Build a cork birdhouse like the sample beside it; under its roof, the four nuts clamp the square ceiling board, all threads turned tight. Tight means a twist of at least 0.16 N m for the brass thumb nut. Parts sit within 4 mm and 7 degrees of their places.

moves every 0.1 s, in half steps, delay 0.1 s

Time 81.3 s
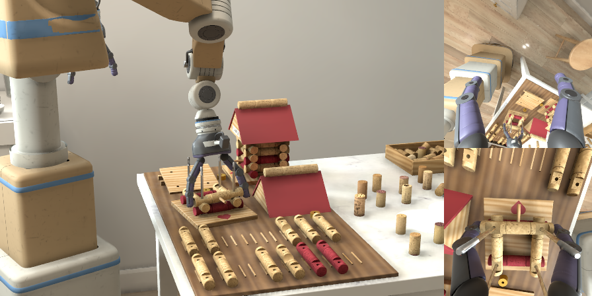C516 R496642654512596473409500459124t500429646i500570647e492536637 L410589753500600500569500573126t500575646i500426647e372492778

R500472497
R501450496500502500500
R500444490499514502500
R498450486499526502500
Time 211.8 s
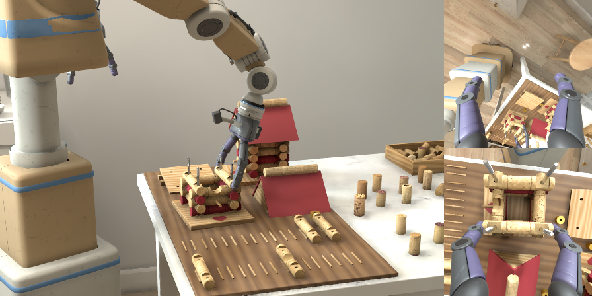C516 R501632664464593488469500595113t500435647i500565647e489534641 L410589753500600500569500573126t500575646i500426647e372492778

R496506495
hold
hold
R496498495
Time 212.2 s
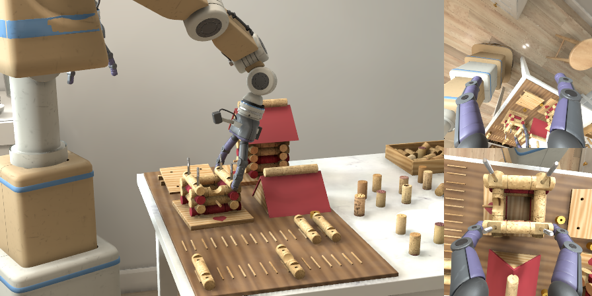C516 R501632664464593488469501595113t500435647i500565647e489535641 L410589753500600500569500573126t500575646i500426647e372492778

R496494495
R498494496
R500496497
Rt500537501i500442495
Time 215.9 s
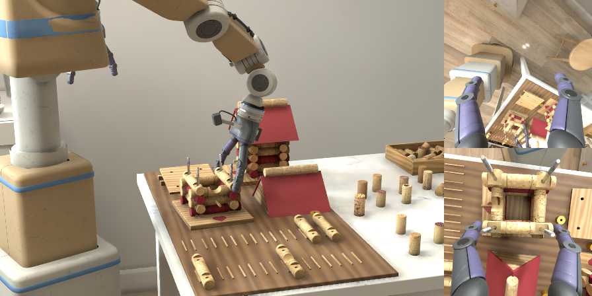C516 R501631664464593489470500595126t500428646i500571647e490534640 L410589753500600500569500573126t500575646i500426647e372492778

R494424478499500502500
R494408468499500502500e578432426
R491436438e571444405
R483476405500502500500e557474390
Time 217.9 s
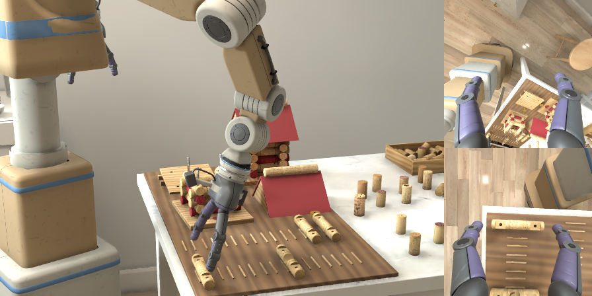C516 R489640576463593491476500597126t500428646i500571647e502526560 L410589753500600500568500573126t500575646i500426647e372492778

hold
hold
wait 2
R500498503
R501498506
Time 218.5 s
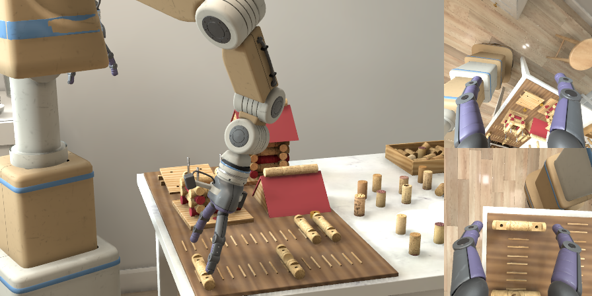C516 R489640577464593491476500597126t500428646i500571647e502526561 L410589753500600500569500573126t500575646i500426647e372492778

hold
R496496502
hold
hold
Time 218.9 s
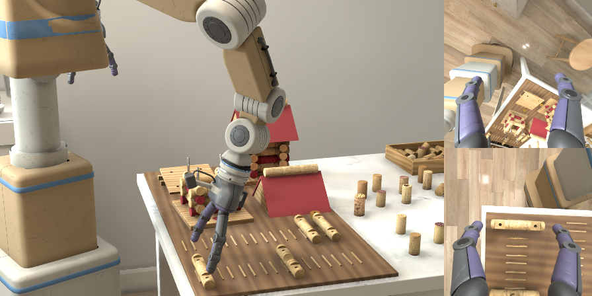C516 R489640577464593491476500597126t500428646i500571647e502526561 L410589753500600500569500573126t500575646i500426647e372492778

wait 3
R498512499500502500500
R498526499
R499532502
R497532500
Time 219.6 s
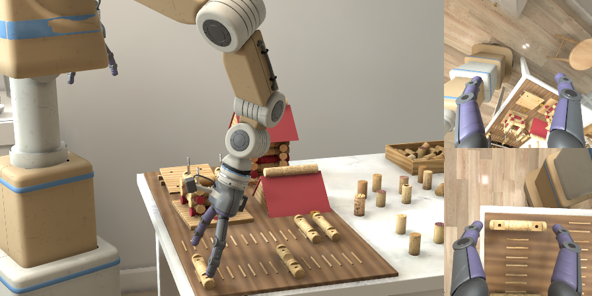C516 R489644577463593491477500597126t500428646i500571647e502530563 L410589753500600500569500573126t500575646i500426647e372492778

R497528500
R498522499
R498510499
hold
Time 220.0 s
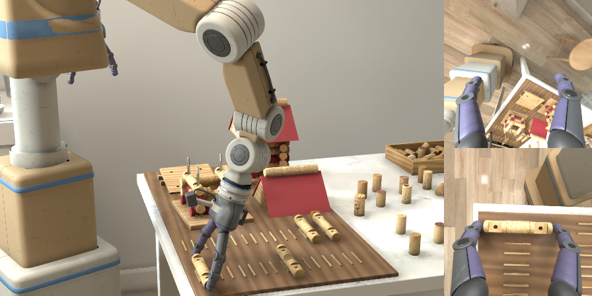C516 R489650577463593491477500597126t500428646i500571647e502534566 L410589753500600500569500573126t500575646i500426647e372492778

hold
Rt500505500i500496500
hold
Ri500496500
Rt500503500i500496500
Rt500511503i500481504
Rt500525504i500460503
R497494500t500537502i500443498
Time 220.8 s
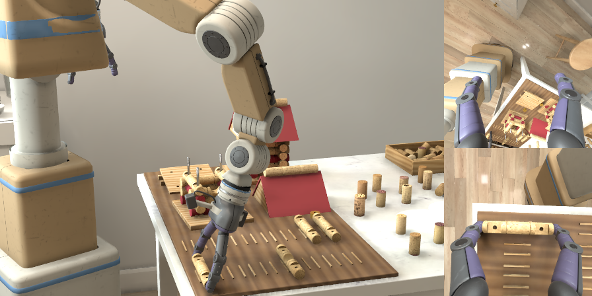C516 R489650577463593491477500597115t500434647i500566647e502534566 L410589753500600500569500573126t500575646i500426647e372492778

R498476503501504498500t500537501
R499456512501510498500t500538500i500444495
R498448536500520500500
R498450563499532502500i500443495
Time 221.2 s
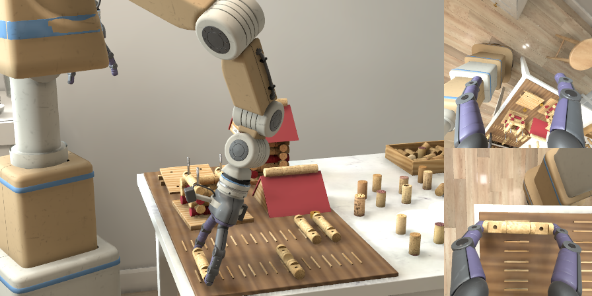C516 R489644579464593494482500598113t500435647i500565647e502529562 L410589753500600500569500573126t500575646i500426647e372492778

R499454579499538502500e510480507
R498456583500540500500e512484511
R497458580500540500500
R497460580502540501500
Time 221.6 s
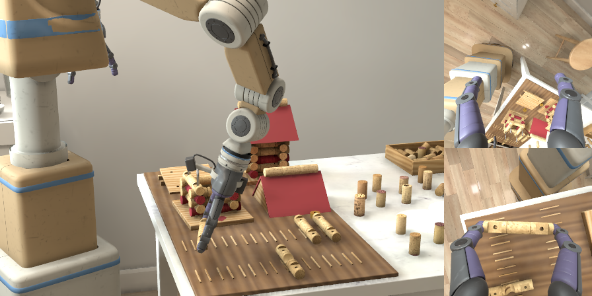C516 R489635596463593503510501600113t500436647i500565647e504525563 L411589753500600500569500573126t500575646i500426647e372492778

R498458583502540501500
R498458583502538501500
R498458583500540500500
R496460582500540500500
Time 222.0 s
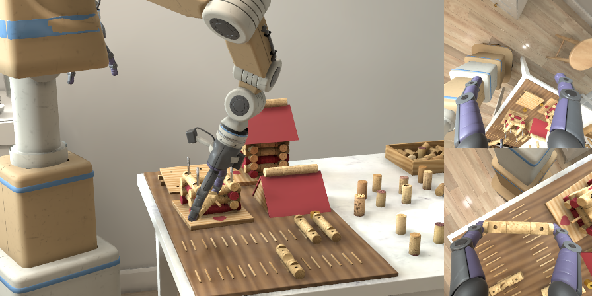C516 R489626614465593514538500593113t500436647i500565647e505524565 L410589753500600500569500573126t500575646i500426647e372492778

R497458585500540500500
R496458582503538500500
R497458580501538498500
R498458583500540500500
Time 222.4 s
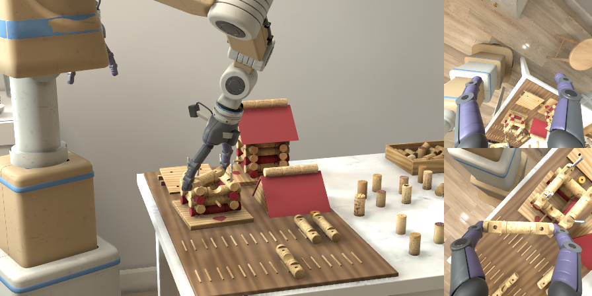C516 R489618632471593523563500578113t500436647i500565647e507524570 L410589753500600500569500573126t500575646i500426647e372492778

R496460582502540501500e517494545
R496458582502540501500e516494549
R497460580500538500500
R496466582501538498500
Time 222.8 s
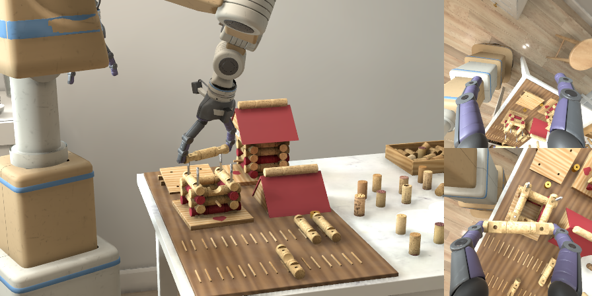C516 R489610650479593531583500556113t500436647i500565647e510524580 L410589753500600500569500573126t500575646i500426647e372492778

R495492576501538498500
R498520563500536500500
R497536538500524500500
R496536515
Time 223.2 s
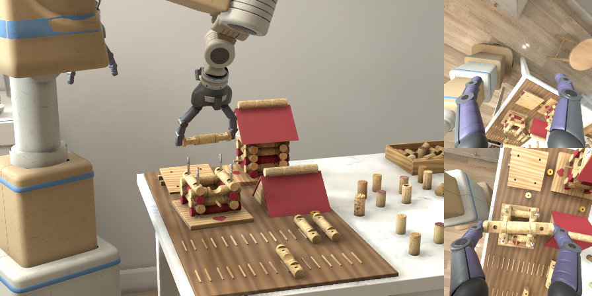C516 R489610666487593535594501533113t500436647i500565647e510529592 L410589753500600500569500573126t500575646i500426647e372492778

R498522499501502498500
R500506497
hold
hold
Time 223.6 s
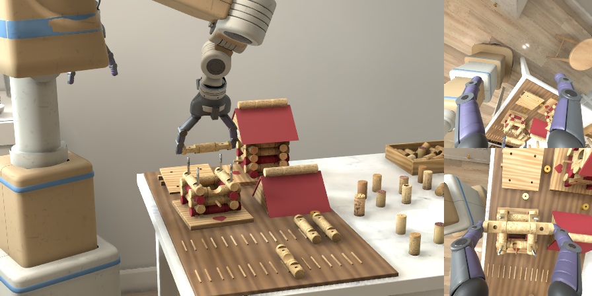C516 R489614667489593535595500531113t500436647i500565647e510531592 L410589753500600500568500573126t500575646i500426647e372492778

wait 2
R498498496
hold
R498498496
hold
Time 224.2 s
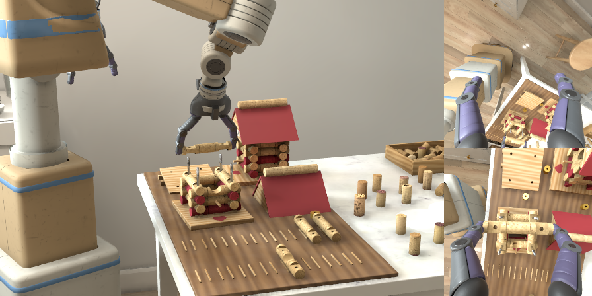C516 R489615666489593535595500531113t500436647i500565647e509531592 L410589753500600500569500573126t500575646i500426647e372492778

hold
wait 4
R496502509
R493510520500502500500
R492514521
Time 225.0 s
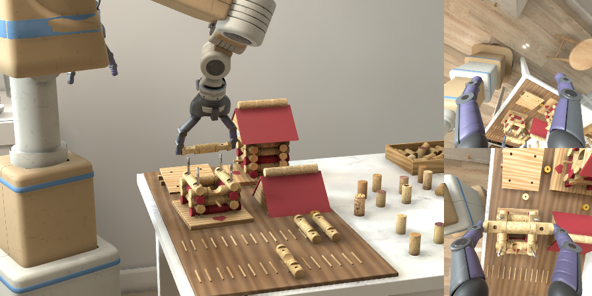C516 R489616668489593535595500530113t500436647i500565647e509532594 L410589753500600500569500573126t500575646i500426647e372492778

R495514514
R496512505
R497510500
R498508499
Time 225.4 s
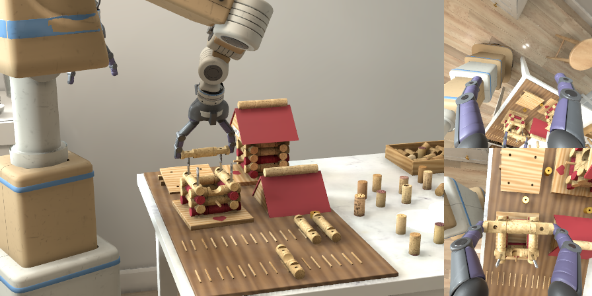C516 R488619670489593535595500530113t500436647i500565647e508534596 L410589753500600500569500573126t500575646i500426647e372492778

R500508497
hold
R498500499
hold
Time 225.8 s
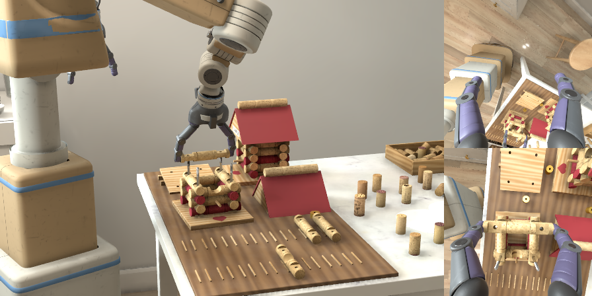C516 R488621670489593535595500530113t500436647i500565647e508535596 L410589753500600500569500573126t500575646i500426647e372492778

hold
R498514499
R498532499
R500538497
R500534497e494512508
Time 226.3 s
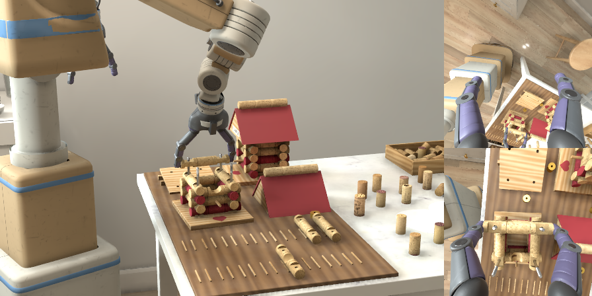C516 R488626670489593535595500530113t500436647i500565647e506538597 L410589753500600500569500573126t500575646i500426647e372492778

R498524499
R498514499
R498508496
hold
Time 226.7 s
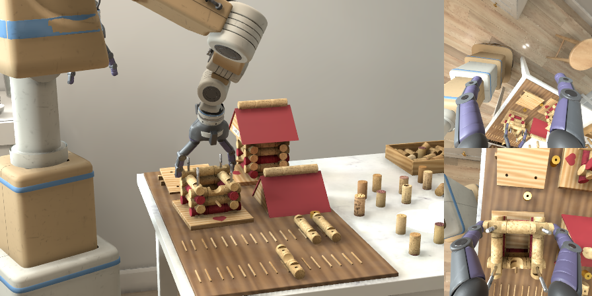C516 R488630670489593535595500530113t500436647i500565647e506539598 L410589753500600500569500573126t500575646i500426647e372492778

hold
Rt500519503i500470503
Rt500499500i500499500
Rt500498500i500502500
Rt500496500i500504501
R498498499t500497500i500503501
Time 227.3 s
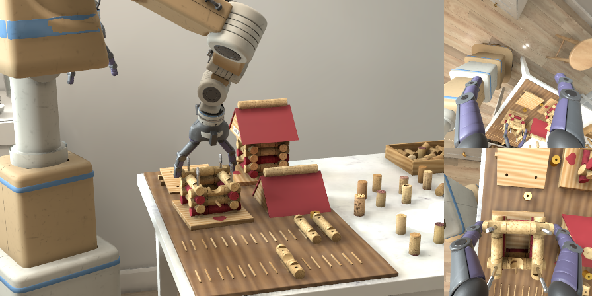C516 R488631670489593535595500530120t500432646i500569647e506539598 L410589753500600500569500573126t500575646i500426647e372492778

hold
Rt500497500i500499500
Ri500500499
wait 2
R500484497
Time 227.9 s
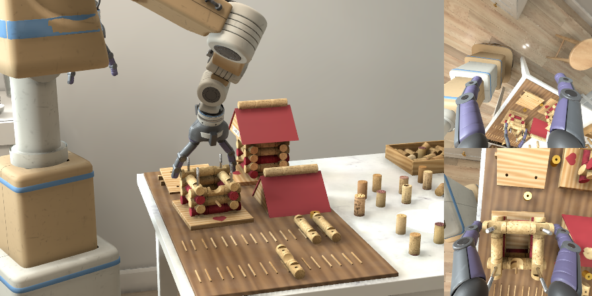C516 R488631670489593535595500530125t500428646i500570647e506539598 L410589753500600500569500573126t500575646i500426647e372492778

R500462497
R501436496500496500500
R504416488500490500500
R516424469500480497500
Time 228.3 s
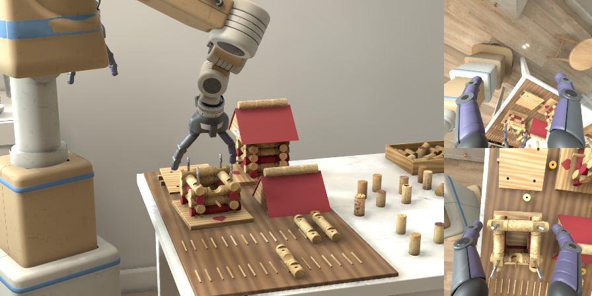C516 R488621670488593536595499532126t500428646i500571647e509533595 L410589753500600500569500573126t500575646i500426647e372492778

R526456445501470496500
R534488431501464496500e508466449
R539510424499462494500
R539520424499462494500
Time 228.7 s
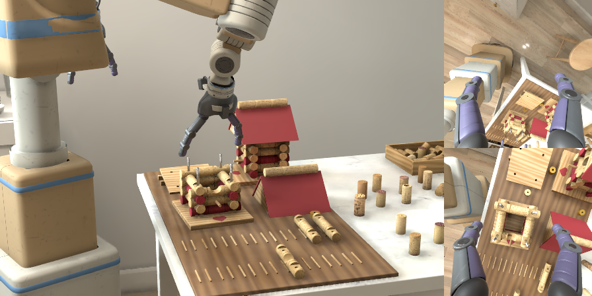C516 R495614658484593533585496552126t500428646i500571647e510526584 L410589753500600500569500573126t500575646i500426647e372492778

R536522425498462496500
R537524423499462494500
R539522424498462493500
R538522426498462493500
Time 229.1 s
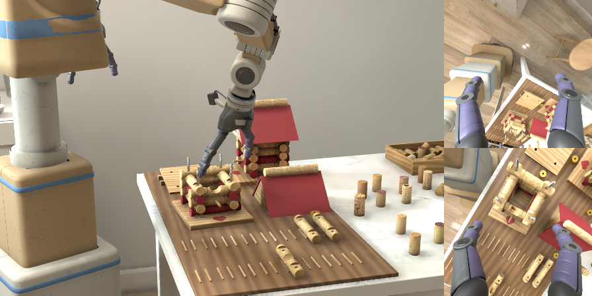C516 R503619642479594527567493574126t500428646i500571647e509524576 L410589753500600500569500573126t500575646i500426647e372492778

R538522426498462493500
R537522428498464493500
R538522426496462492500
R538522426496462492500e505492506
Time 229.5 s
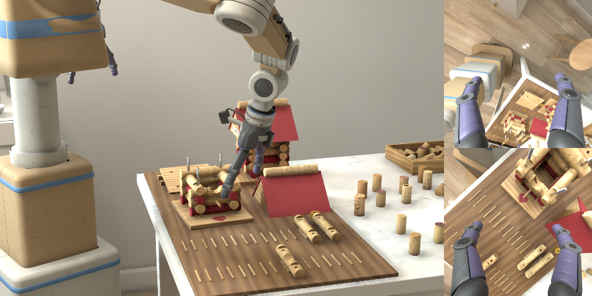C516 R512624626477595520544492590126t500428646i500571647e509523573 L410589753500600500569500573126t500575646i500426647e372492778

R537522428495462494500
R538522426496462492500
R535522426494462491500
R535522426493464492500
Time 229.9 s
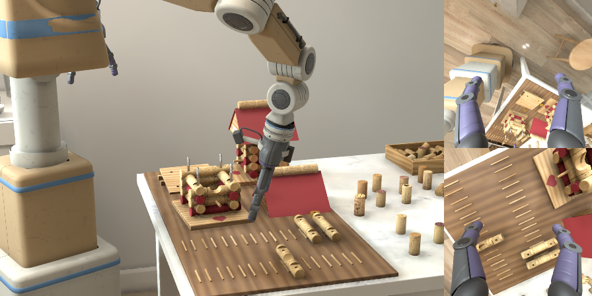C516 R520630610478597511517493598126t500428646i500571647e509522574 L410589753500600500569500573126t500575646i500426647e372492778

R537522428493464492500
R537522428494464491500
R533520432494464491500
R526520445495470494500
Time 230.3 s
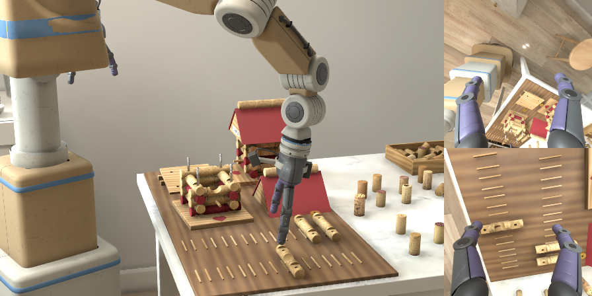C516 R528635594482598501490497599126t500428646i500571647e509525575 L410589753500600500569500573126t500575646i500426647e372492778

R516520465496480495500
R506514482495490496500
R500506493
hold
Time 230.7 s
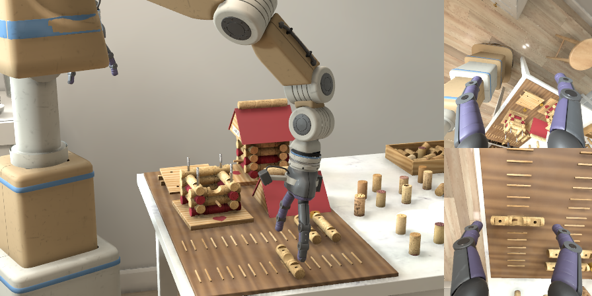C516 R532640587485599496477500597126t500428646i500571647e509527577 L410589753500600500568500573126t500575646i500426647e372492778

hold
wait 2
R496496502
hold
R496496502
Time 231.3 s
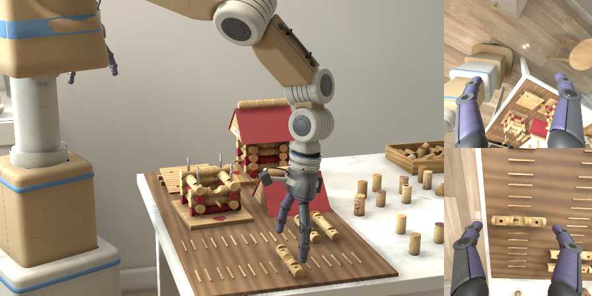C516 R532640587485599496477501597126t500428646i500571647e509527577 L410589753500600500569500573126t500575646i500426647e372492778

hold
hold
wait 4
R497510500
R497524500
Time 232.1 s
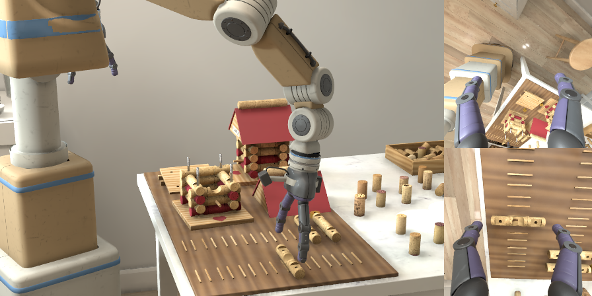C516 R532640587485599496477501597126t500428646i500571647e508528578 L410589753500600500569500573126t500575646i500426647e372492778

R497532500
R498532499501500498500
R497528498
R497520500
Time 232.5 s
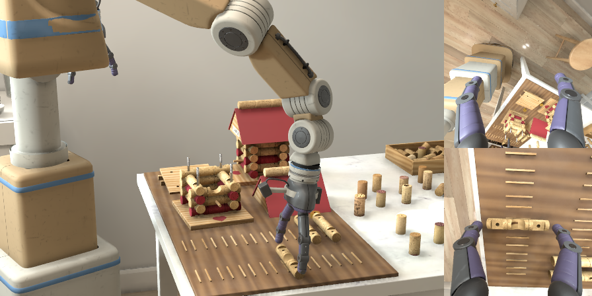C516 R532647587485599496477500597126t500428646i500571647e507535583 L410589753500600500569500573126t500575646i500426647e372492778

R497510500
R497500500
hold
hold
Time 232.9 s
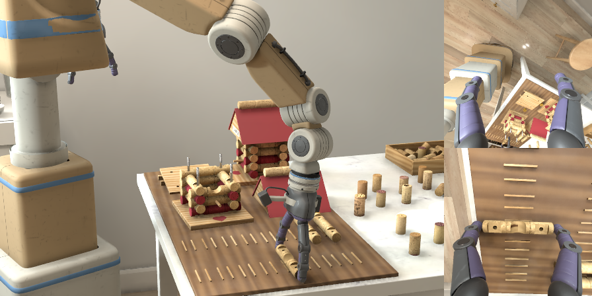C516 R532650587485599496477500597126t500428646i500571647e506536584 L410589753500600500569500573126t500575646i500426647e372492778

Rt500505500i500495500 L500500493498500496500t500495500i500506500
L505502484493498490500t500488500i500512500
Ri500495500 L509504474488496483500t500488500i500512500
Ri500499500 L514506468485496476500t500490500i500511500
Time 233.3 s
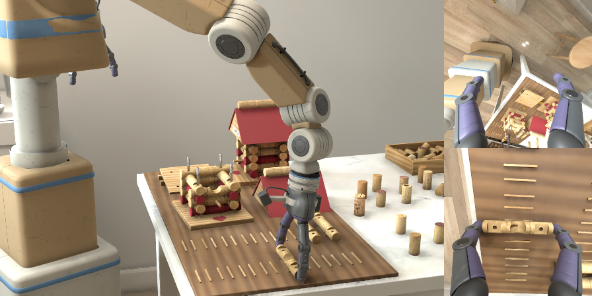C516 R532650587485599496477500597118t500432646i500567647e506536584 L412589750505600497568499574115t500566646i500435647e368494779

Rt500512503i500480504 L515506464485494474500t500493500i500511500
Rt500526504i500458502 L517506460482494474500t500495500i500511500
Rt500538502i500442496 L517506460482494474500t500495500i500511500
Ri500444496 L518508463483494472500t500494500i500511500
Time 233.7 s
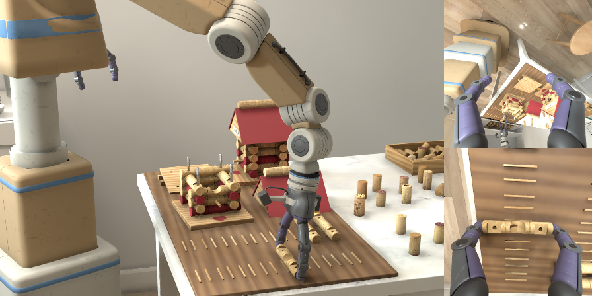C516 R532650587485599496477500597114t500433647i500564647e506536584 L416591742523596486564496576093t500557646i500448647e359500780

Rt500538501i500443495 L516508462483494472500t500493500i500511500
R497492500 L516508462482496471500t500492500i500511500
R496474502500498500500 L516508462483496472500t500492500i500512500
R492456511500494500500 L519508462483494472500t500492500i500511500
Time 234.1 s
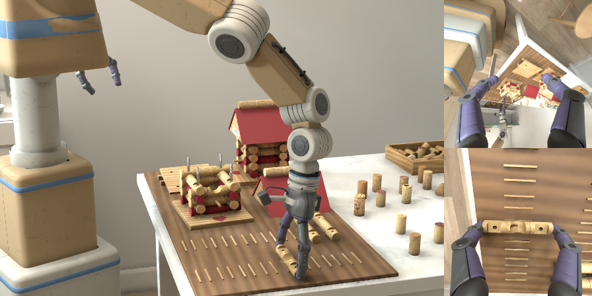C516 R532649587485599496477500597113t500435647i500564647e507534582 L421593734542587475560494579072t500549646i500460647e350508780

R476448539500486500500 L517506460482494474500t500492500i500505500
R459448572500478500500e517450498 L517508460482494471500t500492500i500504500
R450452587500474500500e517460518 L518508463482496471500t500489500
R448454593500474503500e515472534 L518510463483496472500t500493499i500513497
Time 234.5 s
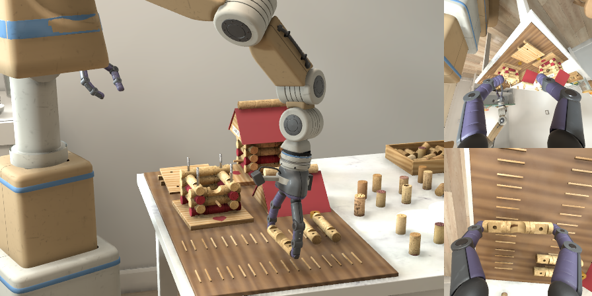C516 R526639598486599495465500594113t500435647i500564647e510524580 L426595725559574467555493583055t500539646i500468647e344516778

R450456590500474503500e513480542 L516508462483494472500i500501500
R449456592500474500500 L518510459482494471500t500498500
R447458591500474500500 L518510459483494472500
R447458591499474502500 L517508458483494472500i500497500
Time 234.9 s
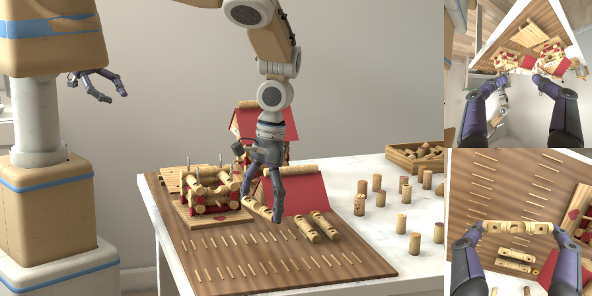C516 R515629618488599492448500585113t500435647i500564647e513520589 L430597717573557461551493586045t500533646i500471647e345527776

R450456590499474502500 L516508459483494472500
R449456589500474503500 L518510459483496472500e525562476
R449456592502474501500 L520510457482496471500e529566472
R447458591500474500500 L519510457483494472500e526568465
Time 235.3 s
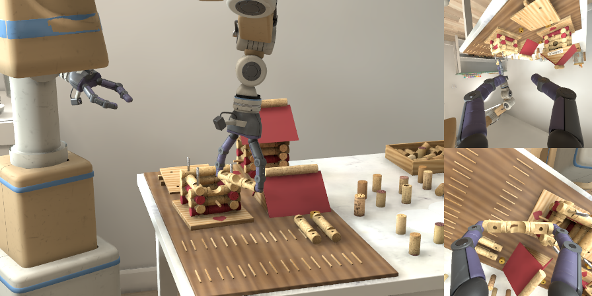C516 R505621637489599490432500574113t500435647i500564647e513517605 L435598709583537458547495588046t500532646i500469647e349540771

R447456591500472500500 L522510457483494472500
R447456591499472502500e474476598 L527510453482494474500
R451458589499474502500e467476598 L537512450484494475500
R450458590500474500500e459474592 L549514447485494476500
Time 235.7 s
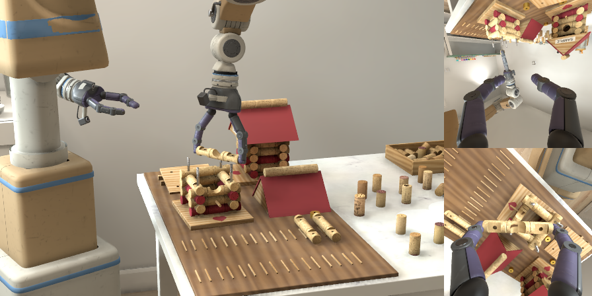C516 R494612657491599487419500558113t500435647i500564647e508513625 L441601700590514458542498591046t500532646i500469647e355555760

R451460586502476501500e454470588 L557512453489494482500
R453460580502478501500e449462585 L559512457493496490500
R466470559500482500500e455472564 L547508470
R477480538500488500500e469488542 L530504483500500500500
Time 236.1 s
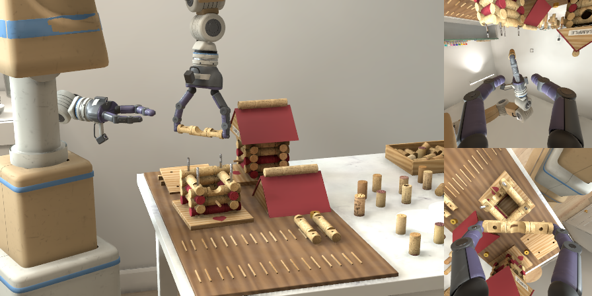C516 R484604675493599486410500543113t500435647i500564647e498506642 L453603691592500460540500592046t500532646i500469647e364565747

R488488519e484498518 L514502491
R496492505503498500500 L504498495
hold
hold
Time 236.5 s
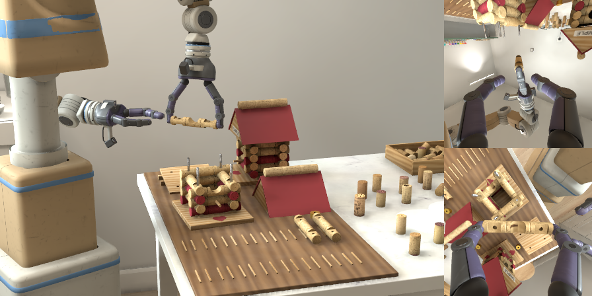C516 R482602679494599486408500540113t500435647i500564647e496505644 L456604689592500460540500592046t500532646i500469647e365565746

hold
hold
R501500496
R500500493 L501498498
hold
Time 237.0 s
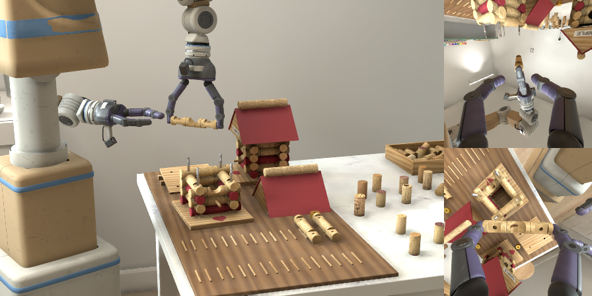C516 R482602679494599486408500540113t500435647i500564647e496506643 L456604689592500460540500592046t500532646i500469647e365565746

hold
R500498497
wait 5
L513498490
L529498484
